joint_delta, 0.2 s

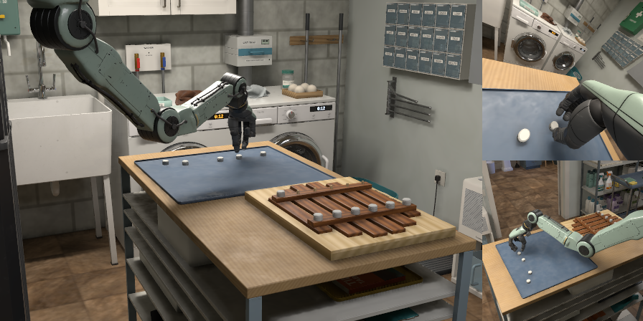R joints -35 40 68 12 -73 -20, 652 471 51, 0 0 -100, 58 82 0, 25, tips 19 34 149, 31 78 150, 8 78 150, -13 49 79. Torso joints 661. Base. Camera 27 -1492 568, 30 92 -27, 95 -31 0

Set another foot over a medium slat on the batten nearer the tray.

R500498486501516496501t500499500i500500500m500500500r500500500 B500500500
